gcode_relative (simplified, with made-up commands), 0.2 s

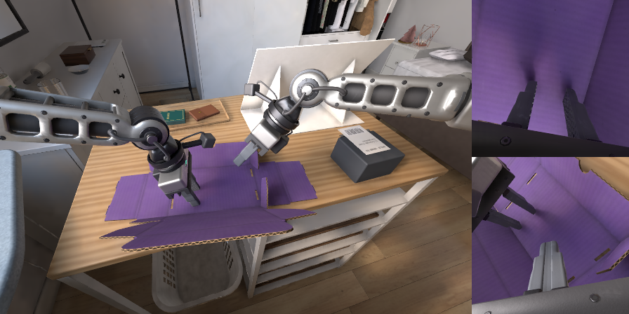R 445 -67 914, 5 57 -82, 83 -47 -28, 0. L 420 48 837, 0 -25 -97, -100 0 0, 34. Base. Head -8 44. Camera 119 -11 1240, 71 -10 -69, -14 -99 0

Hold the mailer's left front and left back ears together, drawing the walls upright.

T1 G91 G1 X0.8 Y1.1 Z-4.3 A6.9 B-10.3 C9.8 S0.0
T2 G91 G1 X0.0 Y0.0 Z0.0 A0.0 B0.0 C0.0 S34.5
